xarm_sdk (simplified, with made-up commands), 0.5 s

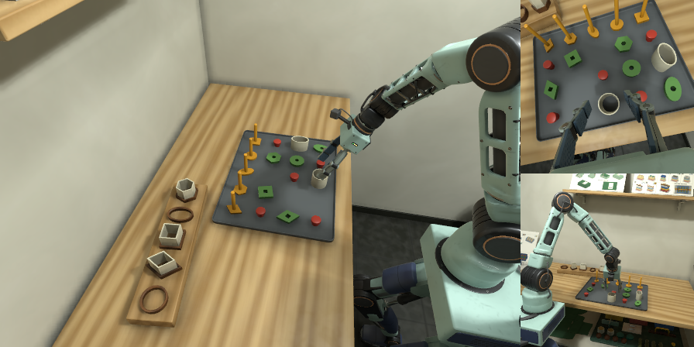R 390 -291 911, 45 1 -89, 2 -100 -1, 74. Base. Camera 454 461 1606, 13 -69 -71, -98 -20 1
arm.set_servo_cartesian([389.5, -291.2, 911.1, -179.6, -26.8, 0.8])
arm.set_gripper_position(458)
base.move(0.0, 0.0, 0.0)

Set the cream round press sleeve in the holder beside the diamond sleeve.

arm.set_servo_cartesian([388.1, -289.7, 870.4, -179.5, -26.7, 0.7])
arm.set_gripper_position(409)
base.move(0.0, -0.1, 0.0)
